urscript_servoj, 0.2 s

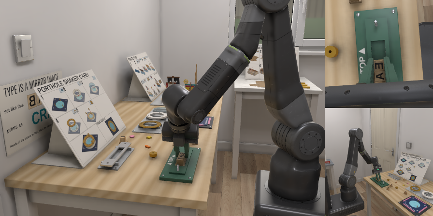R joints -30 26 114 -27 54 133, 411 41 38, 4 -40 -92, -100 -9 0, 19. Torso joints 301. Base. Camera 179 961 452, 30 -92 -26, -95 -31 -1
servoj([-0.5221, 0.4505, 1.9840, -0.4688, 0.9384, 2.3227])
rq_move(211)
set_torso([0.301])
set_base([0.000, 0.000, 0.0000])

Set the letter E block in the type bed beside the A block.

servoj([-0.5232, 0.4503, 1.9860, -0.4692, 0.9370, 2.3249])
rq_move(163)
set_base([0.000, 0.000, -0.0001])
